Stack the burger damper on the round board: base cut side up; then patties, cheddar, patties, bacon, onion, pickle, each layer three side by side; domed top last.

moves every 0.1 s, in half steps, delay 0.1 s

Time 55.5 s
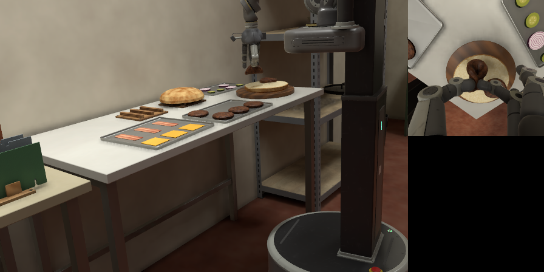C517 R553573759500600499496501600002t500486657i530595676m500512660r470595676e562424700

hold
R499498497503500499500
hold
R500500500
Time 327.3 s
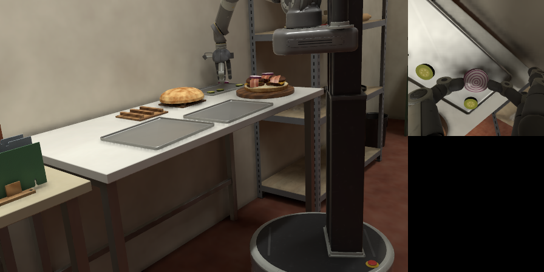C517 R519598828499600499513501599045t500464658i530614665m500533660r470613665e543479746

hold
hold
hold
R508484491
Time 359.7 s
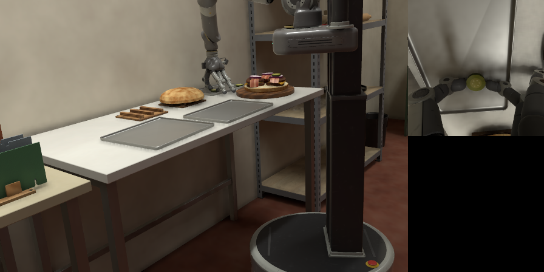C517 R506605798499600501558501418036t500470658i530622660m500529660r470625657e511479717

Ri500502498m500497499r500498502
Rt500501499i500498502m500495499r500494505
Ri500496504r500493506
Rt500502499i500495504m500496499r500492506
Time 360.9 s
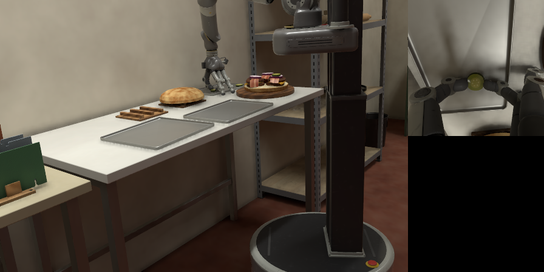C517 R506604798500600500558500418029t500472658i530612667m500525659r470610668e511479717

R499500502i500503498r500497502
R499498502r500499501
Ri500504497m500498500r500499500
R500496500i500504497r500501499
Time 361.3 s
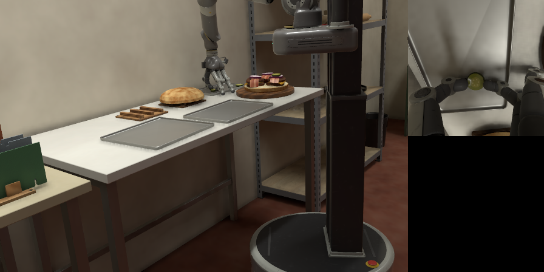C517 R506604798499600500558500418029t500472658i530613666m500525659r470610668e511479717

R500494500
R500492500r500502499
R500492500m500498499r500502499
R500490500t500500501i500508493m500501500r500514489
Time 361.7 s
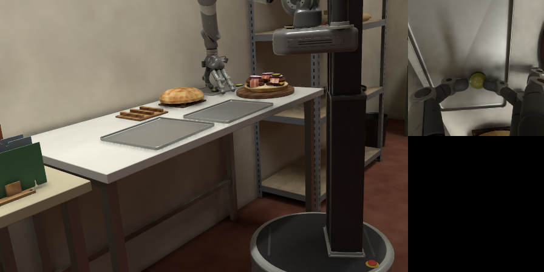C517 R506603798499600501558501418027t500473657i530617664m500523660r470611667e511478716

R500484500i500508493r500513490
R500482500i500505496
Ri500505496
Ri500503497
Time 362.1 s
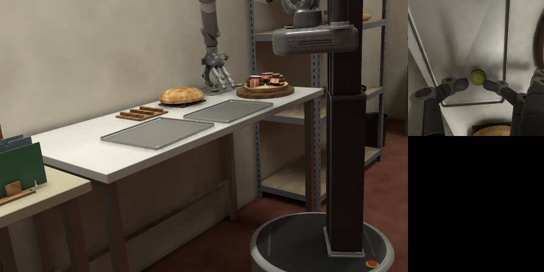C517 R506599798499600501558501418028t500473658i530622659m500524660r470624658e511475715

R500500500t500498500m500502501
R501500498500506500500t500493500i500502498m500507501
R501500498500516500500m500507500
R502502497500528500500
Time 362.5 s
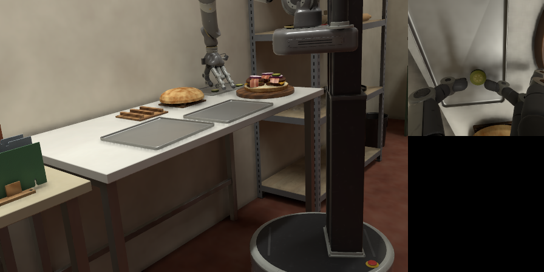C517 R506600798499600501555501416036t500470658i530622659m500528660r470624657e511475715

R503502495500536500500
R503502495500534500500
R503502495501528498500i500503497
R502500497501516498500
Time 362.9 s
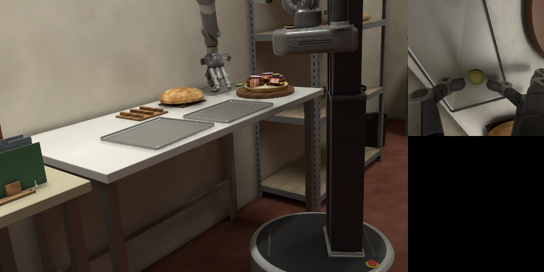C517 R506600797499600501533501405042t500466658i530623659m500532660r470624657e509477713

hold
hold
R500510500499498502500
R501520498499496502500
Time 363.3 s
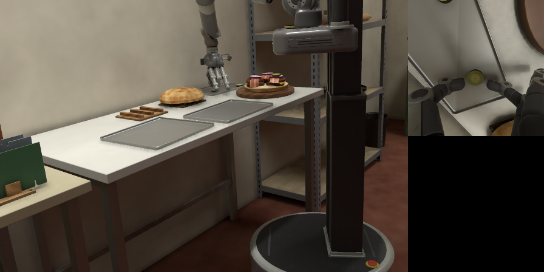C517 R506600797500600501528501404043t500466658i530622659m500532660r470624657e508478712

R501524498
R501520498
hold
R500502500
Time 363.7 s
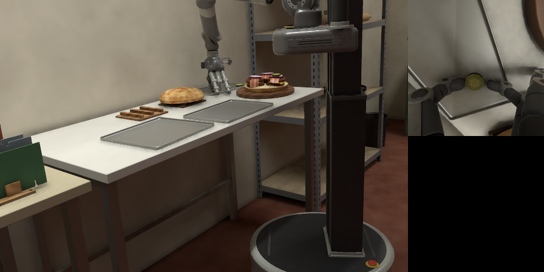C517 R506605796499600501530501405043t500466658i530622659m500532660r470624657e508480714

hold
Rt500506500i500503498m500495500
hold
Rt500506500m500495500
Rm500495500
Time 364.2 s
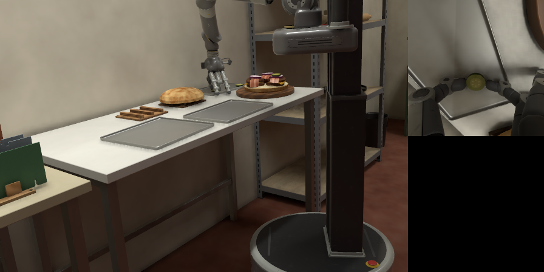C517 R506605796499600501530501405036t500469658i530623658m500529660r470624657e508481714

Rt500503500m500496500
Rt500500499i500499501m500497499r500499501
Rt500503498i500494505m500494498r500493506
Ri500493506m500493497
Ri500492506r500492506
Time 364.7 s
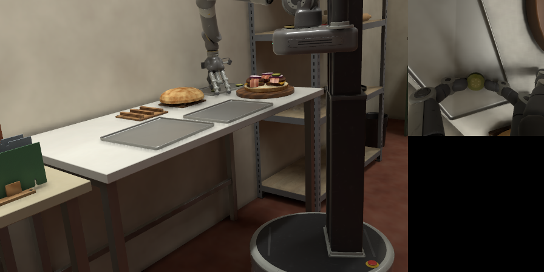C517 R506605796499600501530501405031t500471658i530623658m500526660r470622659e508480714

R500500500t500504499i500492506m500494498r500492506
R500498500i500492506r500492506
Ri500492505r500492505
Ri500492505r500492505
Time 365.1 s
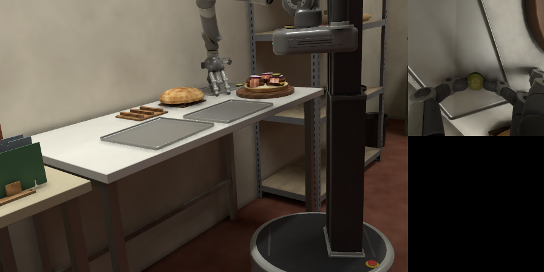C517 R506604796499600501530501405028t500472658i530613666m500524659r470613666e508480713

Rt500504498i500492505r500492505
Ri500492505m500495499r500492505
Ri500492505r500492505
Rt500503499i500492505m500496499
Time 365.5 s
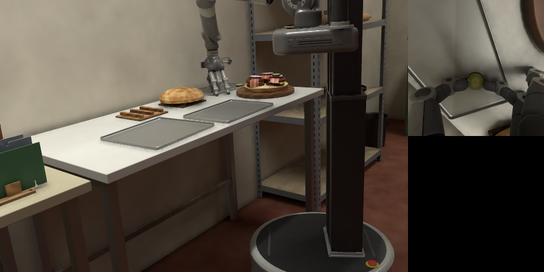C517 R506604796500600500530500405027t500473658i530608669m500523659r470608669e508480714

Ri500493504r500495503
R500502504i500497502m500497499r500498501
Rt500502500i500501499m500498500r500501499
R499500502i500504497r500504497
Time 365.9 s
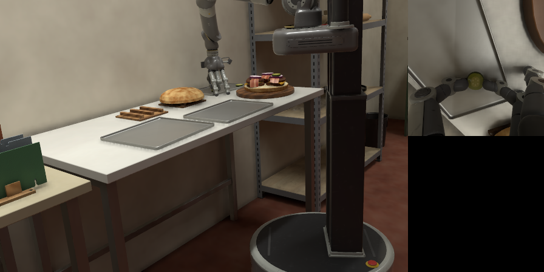C517 R506604796500600499530499405027t500473658i530607670m500523660r470607670e508480714

R500498500t500501500i500506496r500506496
R500496500i500507495m500498499r500507495
R500494500i500507495r500507495
R500494500i500506496r500506496
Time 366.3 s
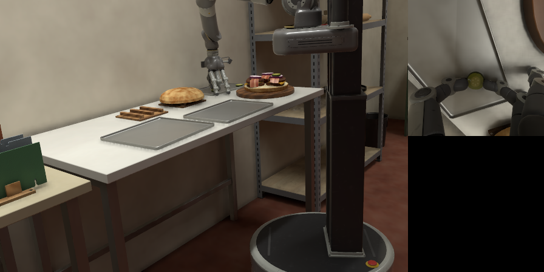C517 R506603796499600501530501405028t500472658i530614665m500524661r470614666e508480713

R500494500i500505496m500498499r500505496
R500492500i500503497r500503497
R500486500i500503498r500503498
R500480500
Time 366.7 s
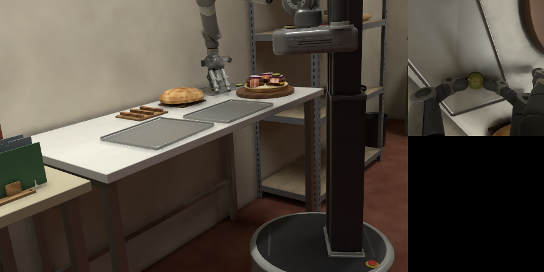C517 R507602796499600501530501405029t500472658i530619661m500524661r470619661e508479713

R498476499i500501499r500501499
R500474500i500501499r500501499
R500482500
R500492500
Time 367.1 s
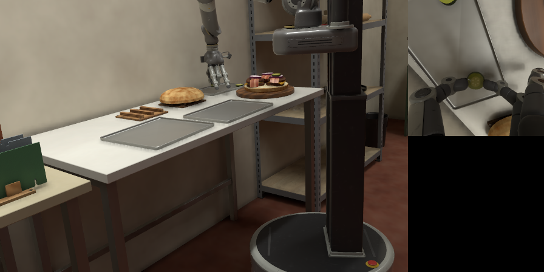C517 R506596796499600501530501405029t500472658i530619662m500524661r470619662e509475712

hold
hold
R505478496500498500500
R511454493
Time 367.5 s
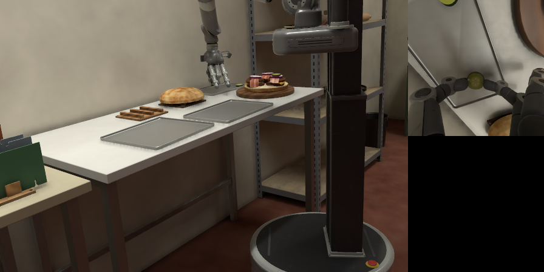C517 R507596796499600501530501405029t500472658i530620661m500524661r470620661e509475712

R520426486500496500500
R528410479500492500500
R538406469498488499500
R552414461498486499500
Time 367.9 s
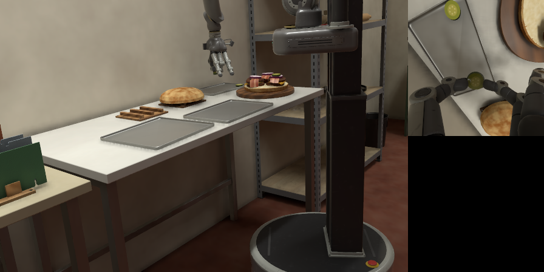C517 R511579793499600501535502406029t500472658i530620661m500524661r470620661e511463707

R565430452498484499500
R576446444499480497500
R581468438499478497500
R587484437498478499500
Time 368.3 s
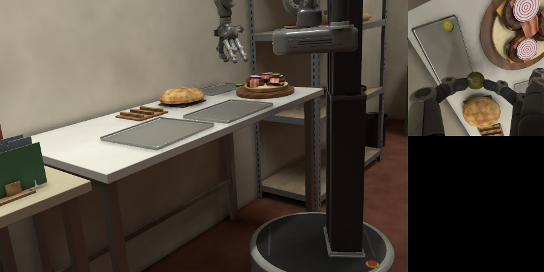C517 R526564781499600502547502412029t500472658i530620661m500524661r470620661e518445698

R588494435497476498500
R588500435498476496500
R583508439499478497500
R576516444499480497500
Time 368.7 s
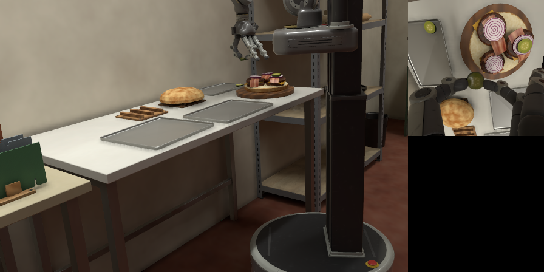C517 R545564767499600501562501422029t500472658i530620661m500524661r470620661e528432693

R551530463498488499500i500502498
R525538480498494499500
R511526493r500502498
R503508499
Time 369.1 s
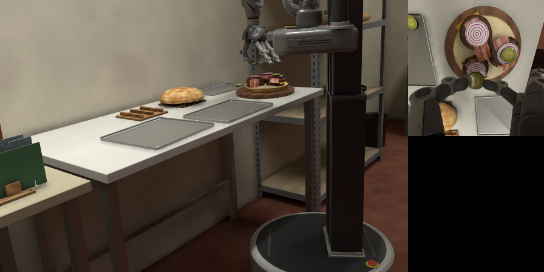C517 R555570760500600500569500427029t500472658i530619662m500524661r470620661e534428695

hold
hold
R498518499
R498536499
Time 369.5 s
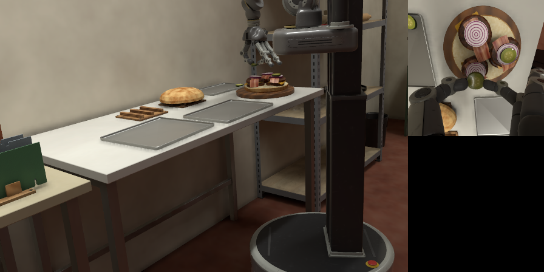C517 R555571760500600500569500427029t500472658i530618663m500524661r470619662e533429696

R498542499
R498542499e493520528
R498536499500500500500e495518525
R500524500e497514517
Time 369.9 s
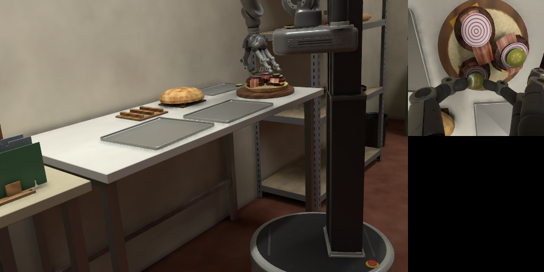C517 R555580759500600500569500427029t500472658i530618663m500524661r470618662e531433702

R500512500e499506509
Ri500505496r500505496
R500498500t500500499m500500499
Rt500497500i500505496m500503500r500505496
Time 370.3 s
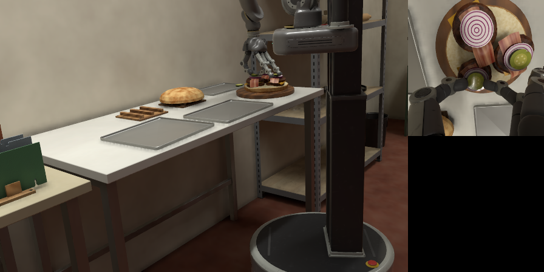C517 R555583760500600500569500427029t500472658i530620661m500524660r470620661e531435704

R500496500t500495500i500504496m500506500r500504496
hold
R500498500t500497500
hold
